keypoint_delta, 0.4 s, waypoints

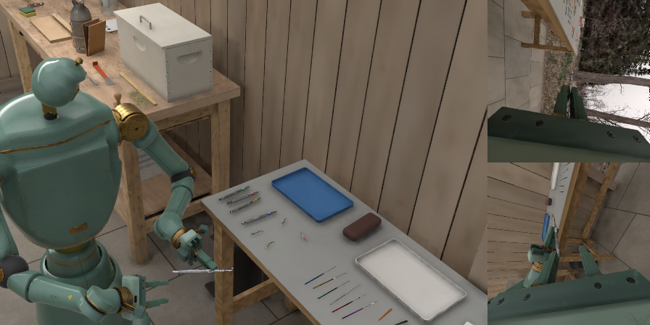R -201 1194 1081, 73 39 56, 2 81 -59, 40. L -68 1211 1194, 71 18 -68, 4 -97 -22, 7. Camera 1291, 1 57 82, 100 -2 0

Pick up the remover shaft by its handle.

R522491509501499499501499499 L481514460486468488490455478
